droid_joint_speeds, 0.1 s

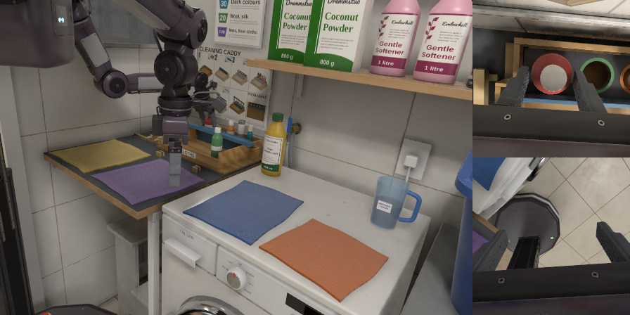R joints 95 56 -111 120 -74 -6 153, 385 -222 1044, 0 0 -100, 0 -100 0, 110. L joints 19 16 29 70 -4 -72 12, 553 552 944, 29 24 -93, 64 -77 0, 54. Torso joints 900. Base. Camera 367 -879 1321, 21 91 -35, 98 -19 8

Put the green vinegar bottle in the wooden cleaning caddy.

[0.00, 0.00, 0.00, 0.00, 0.00, 0.00, 0.00, 0.00, -0.17, -0.12, 0.08, 0.64, -0.03, -0.44, 0.00, 0.51, 0.000, 0.000, 0.000, 0.00]
